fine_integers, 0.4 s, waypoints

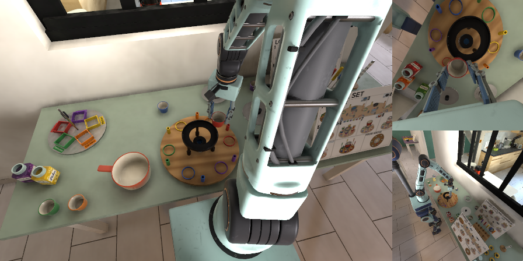R 399 -70 202, -1 1 -100, 60 80 1, 54. Base. Camera -11 119 749, 55 -13 -83, -23 -97 0
39934,-7038,20185,-9953,-29675,-158,5433,0,0,0

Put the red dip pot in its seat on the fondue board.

38134,-12704,12834,-13525,-28189,-37,4462,5,-17,0
